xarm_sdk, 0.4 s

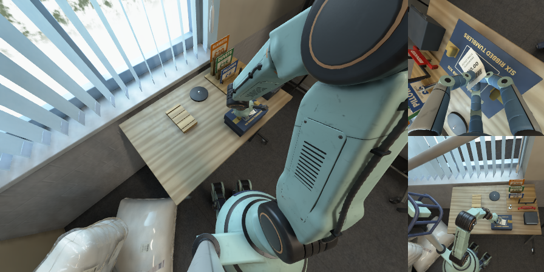R 424 -35 111, 32 -41 -85, -55 65 -52, 4, tips 0 -10 147, 6 8 145, -9 5 147. Base. Camera 35 206 690, 42 -3 -91, -7 -100 0
arm.set_servo_cartesian([423.6, -35.2, 111.1, -148.6, -1.3, -140.4])
arm.set_gripper_position(23)
arm.move_thumb(0.0, -9.9, 147.0)
arm.move_index(5.8, 7.5, 145.0)
arm.move_middle(-8.9, 5.1, 147.4)
base.move(0.0, 0.0, 0.0)

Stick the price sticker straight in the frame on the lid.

arm.set_servo_cartesian([422.8, -34.6, 108.7, -148.6, -1.3, -140.4])
arm.set_gripper_position(31)
arm.move_thumb(0.0, -9.9, 146.3)
arm.move_index(12.1, 2.5, 148.2)
arm.move_middle(-8.0, 4.9, 147.3)
base.move(0.1, 0.0, 0.0)
